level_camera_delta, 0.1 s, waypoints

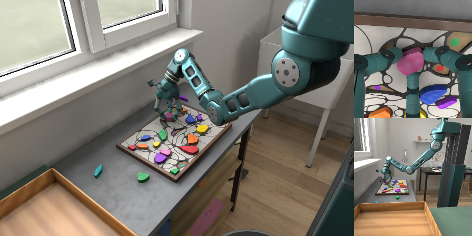R -38 626 906, 0 100 0, 90 0 44, 32, tips 0 -25 153, 21 12 153, -21 12 152. Base. Camera 1447, 0 58 81, 100 1 0

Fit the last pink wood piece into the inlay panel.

R500504500500502500486t500504499i497497499m503497499 B500500499
